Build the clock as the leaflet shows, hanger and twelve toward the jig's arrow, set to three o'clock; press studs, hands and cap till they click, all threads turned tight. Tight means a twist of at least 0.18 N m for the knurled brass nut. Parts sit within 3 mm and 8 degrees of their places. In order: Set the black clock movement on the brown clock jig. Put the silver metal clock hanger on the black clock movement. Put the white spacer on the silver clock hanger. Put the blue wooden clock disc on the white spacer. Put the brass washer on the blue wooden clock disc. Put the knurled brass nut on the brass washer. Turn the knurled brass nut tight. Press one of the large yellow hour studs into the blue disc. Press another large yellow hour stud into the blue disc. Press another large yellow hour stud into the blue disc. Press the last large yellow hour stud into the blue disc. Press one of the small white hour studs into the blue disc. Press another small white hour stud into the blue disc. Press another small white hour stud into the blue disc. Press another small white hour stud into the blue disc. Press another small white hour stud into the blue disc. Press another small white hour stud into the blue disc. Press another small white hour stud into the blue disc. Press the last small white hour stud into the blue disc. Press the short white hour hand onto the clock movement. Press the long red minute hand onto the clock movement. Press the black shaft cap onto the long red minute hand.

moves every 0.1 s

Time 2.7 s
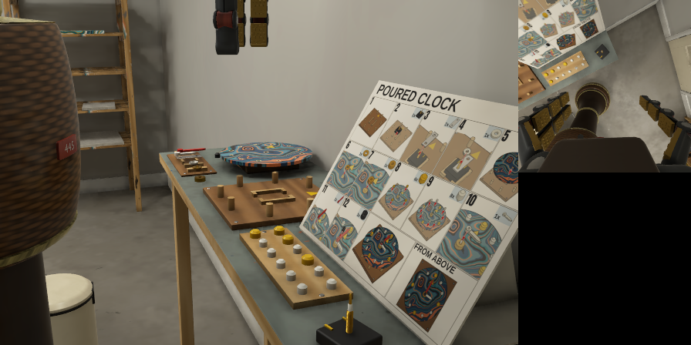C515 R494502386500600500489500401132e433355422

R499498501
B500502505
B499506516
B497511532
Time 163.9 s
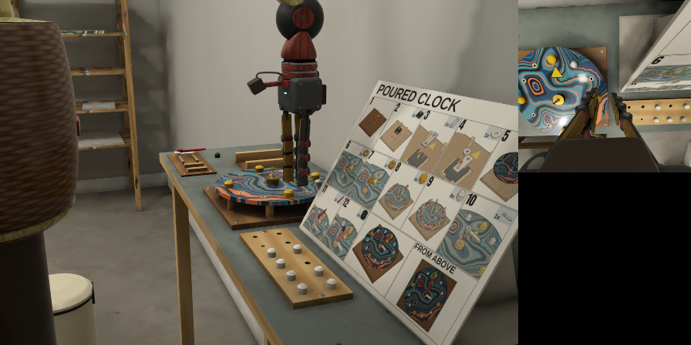C515 R516564486501600501531500405026e466402482

R486507449
R492508449
R497508449
R501507453
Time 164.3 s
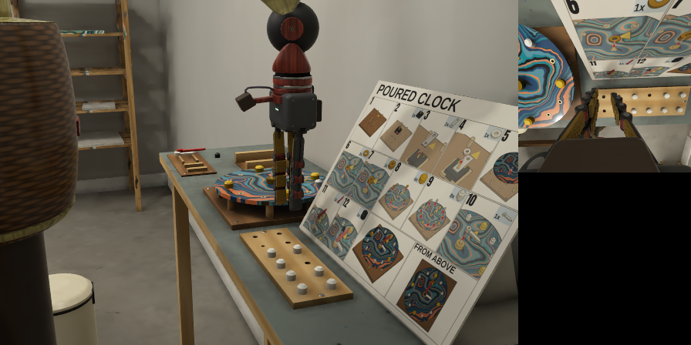C515 R513567464501600501531500405026e466404467

R502506458
R502506466
R502506474
R500507484
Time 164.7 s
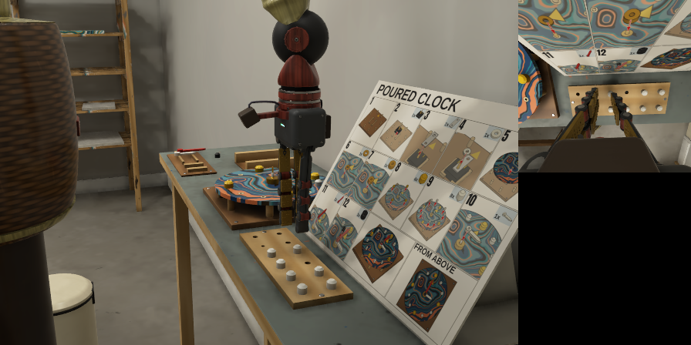C515 R514570450500600501531501405026e467408457

R500506491
R499504496
hold
hold
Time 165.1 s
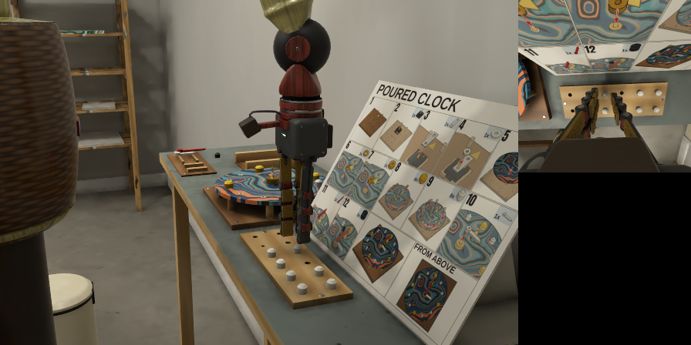C515 R515573446500600500531500405026e468411456

R499497501500500500500
R499498501
hold
hold
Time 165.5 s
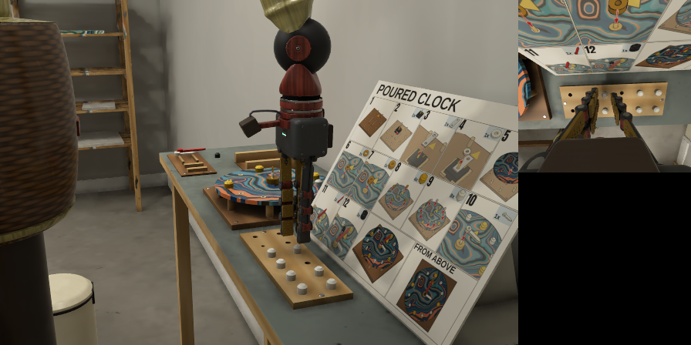C515 R515573446500600500531500405026e468411456

hold
R499497501
R499497502
hold
hold
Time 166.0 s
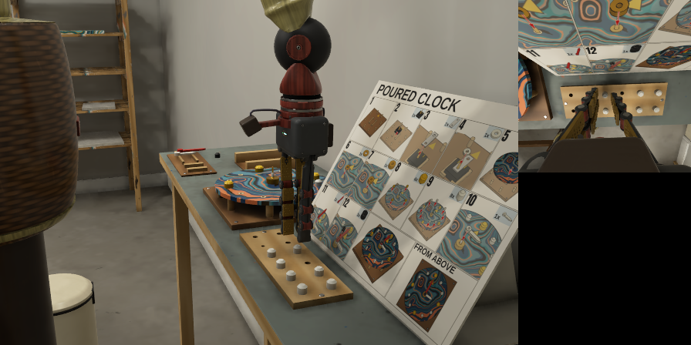C515 R515573447500600500531500405026e468410456

hold
R498506499
R497512499
R497513499
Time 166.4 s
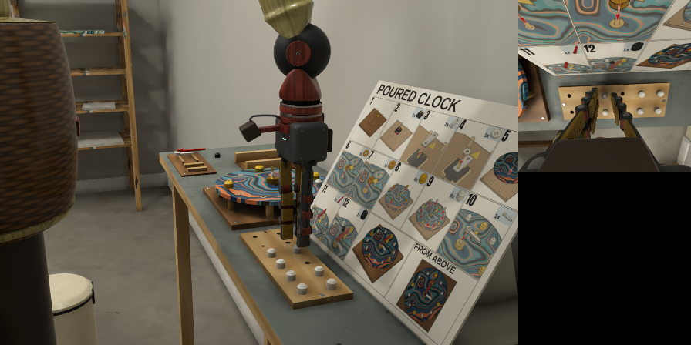C515 R514576446500600500531500405026e468413456

R499509500500500499474
R498504501
R498501501
hold
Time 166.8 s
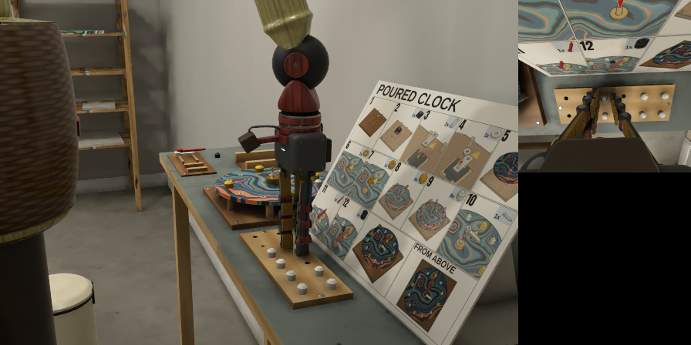C515 R514579446501600500531500405019e469415455

hold
hold
hold
hold
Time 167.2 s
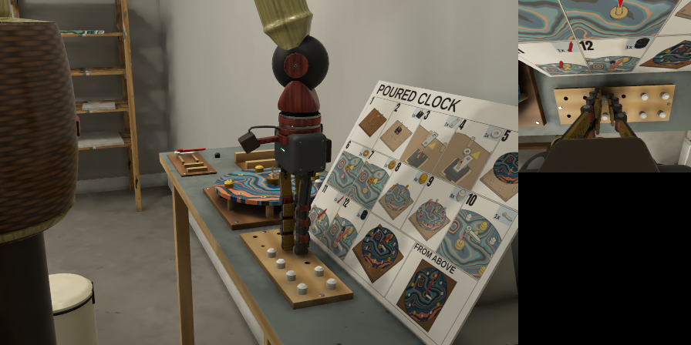C515 R514579446501600500531500405012e469415455

R499497501
R499490501
R499481502
R500472509
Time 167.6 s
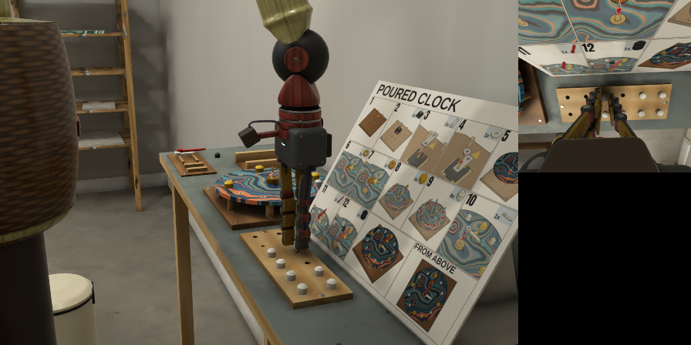C515 R515577446501600500531500405012e468412456

R501469518
R505472532
R507479543500500501500
R509487551
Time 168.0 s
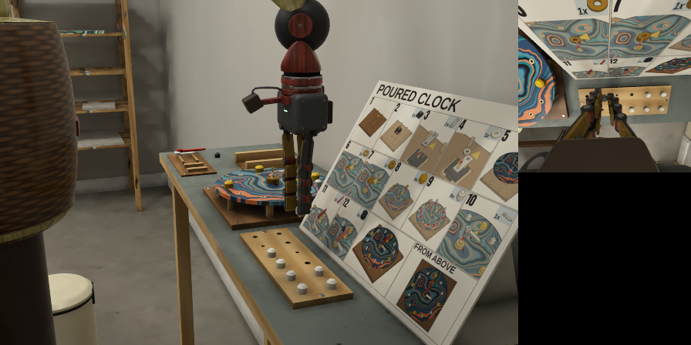C515 R516565458501600500531500405012e466404464

R509492553
R509496553
R508497551
R507498548
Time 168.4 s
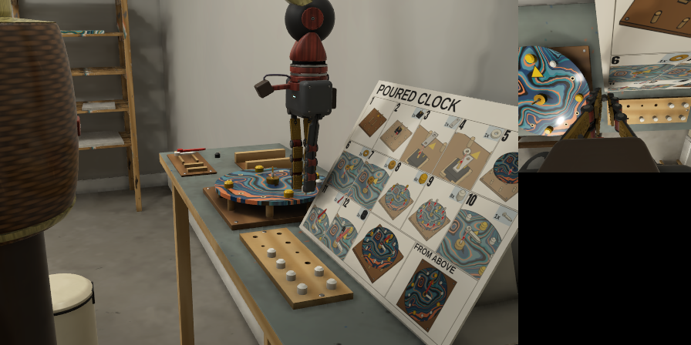C515 R520563478500600499531499405012e467403479

R507498543
R506499536
R504501528
R502504518
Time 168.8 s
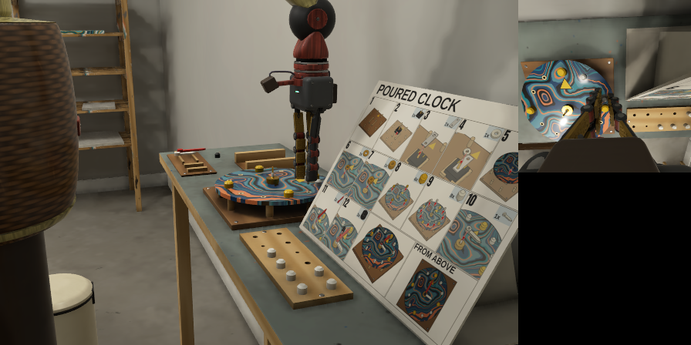C515 R523564495500600500531500405012e468405488

R501506509
R500505502
hold
hold
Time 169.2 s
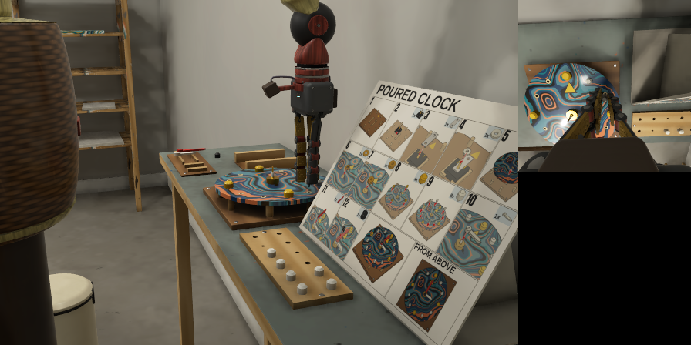C515 R523566499500600500531500405012e469407490

hold
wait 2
R499498499
hold
R499499499
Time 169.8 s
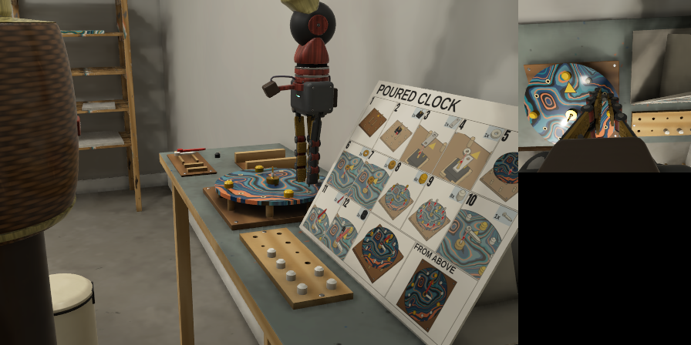C515 R523566499500600500531500405012e469407490

R499499499
hold
hold
R499499500
R499501500
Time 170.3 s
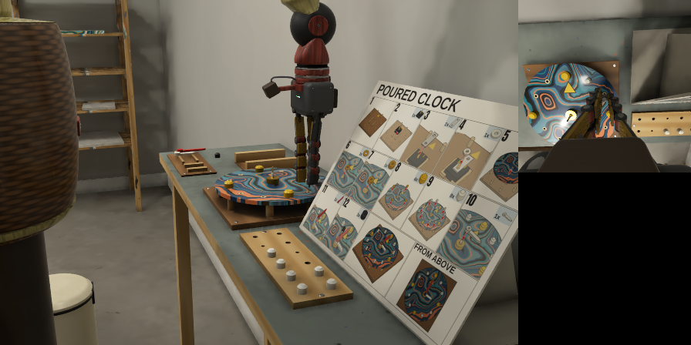C515 R524566498500600500531500405012e469408490

R499503499
R499504499
R499504500
R499504500
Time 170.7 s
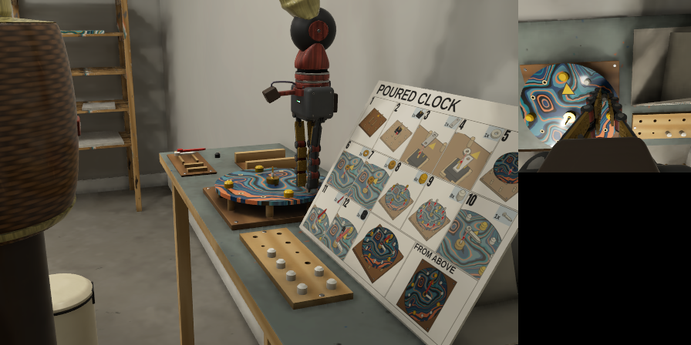C515 R524569498500600500531500405012e469409490

R499504500
R499504499
R499504499
R499505499
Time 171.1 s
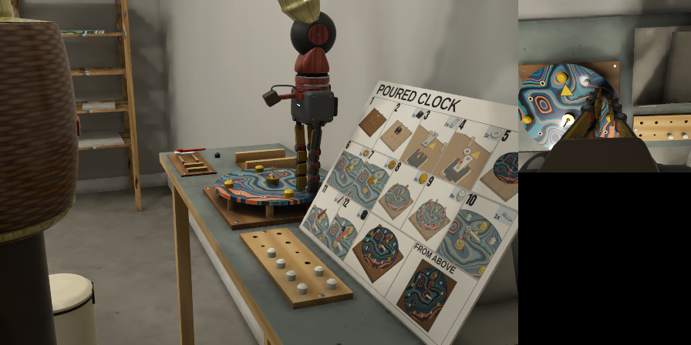C515 R524570498500600500531500405012e470411490

R499507500
R499509500
R499510499
R500499500
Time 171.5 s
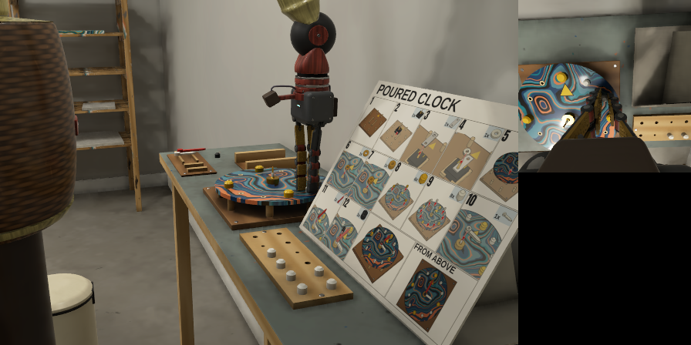C515 R524570498500600500531500405012e470412490

hold
hold
R499499499
hold
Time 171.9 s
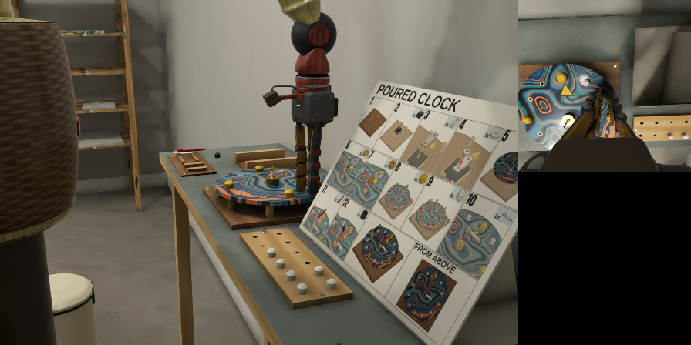C515 R524570499500600500531500405012e470411490

hold
R499499499500500500511
hold
hold
hold
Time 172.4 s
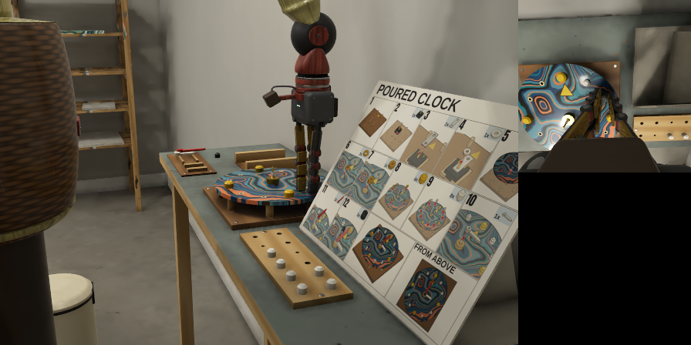C515 R524570498500600500531500405013e470411490

hold
hold
hold
R498491499
